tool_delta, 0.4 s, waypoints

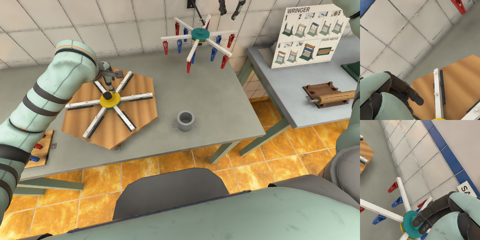R 158 235 512, 0 100 0, -71 0 70, 26, tips 13 20 105, 18 59 105, 3 59 105. L -238 402 366, 0 100 1, 23 1 -97, 32, tips 13 -7 105, 13 -67 106, 5 -37 63. Base. Camera 587, 2 88 48, 100 -2 0

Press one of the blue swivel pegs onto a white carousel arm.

R500500500500500499499t500500500i500500500m500500500 L406542509499499499487t500494499i500509499m500500500 B500500500
